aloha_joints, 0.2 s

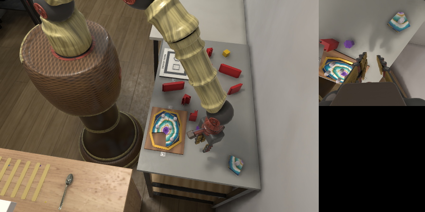R joints 33 43 32 70 -1 35 -55, 582 -357 940, -1 0 -100, 38 -92 0, 33. Torso joints 418. Base. Camera 398 -677 1792, 0 51 -86, 100 1 0
[0.573, 0.743, 0.553, 1.228, -0.012, 0.616, -0.957, 0.25, 0.418, 0.000, 0.000, 0.000]

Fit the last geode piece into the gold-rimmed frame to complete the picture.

[0.558, 0.869, 0.472, 1.077, -0.003, 0.717, -0.793, 0.25, 0.418, 0.000, 0.000, 0.000]
